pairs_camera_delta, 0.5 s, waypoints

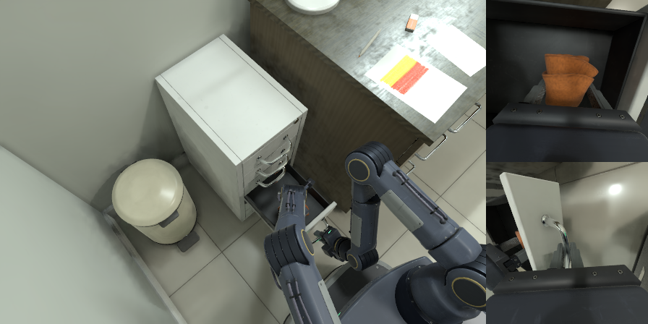R 272 264 1191, -36 -7 93, 54 80 27, 12. L 181 179 1236, 11 34 93, 65 69 -33, 78. Base. Camera 1456, -2 -41 -91

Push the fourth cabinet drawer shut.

R: position x=-7 y=-7 z=+5 rotation rx=+0.8 ry=-0.4 rz=+0.2 grip=-12 | L: position x=-5 y=-44 z=-110 rotation rx=-0.1 ry=+0.1 rz=-0.1 | base forward=+0 left=+0 turn_left=+0.0
